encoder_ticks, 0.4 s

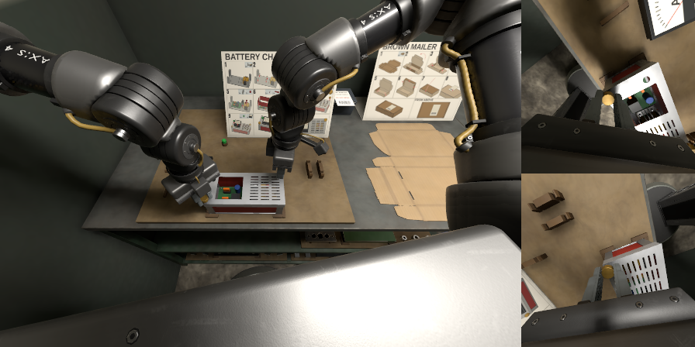R joints 118 17 -116 126 -60 12 -54, 413 -131 116, 0 0 -100, -94 34 0, 20. L joints 112 12 -104 132 -69 10 63, 367 94 115, 0 0 -100, 56 -83 0, 20. Torso joints 719. Base. Head -11 55. Camera 121 -14 544, 56 -11 -82, -19 -98 0
3391,2243,723,3487,1362,2180,1435,20,3320,2187,864,3552,1264,2161,2766,20,719,0,0,2048,1923,2674

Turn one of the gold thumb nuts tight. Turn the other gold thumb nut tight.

3378,2251,745,3492,1339,2176,2061,14,3327,2184,858,3552,1271,2162,2115,16,718,0,0,2048,1923,2674
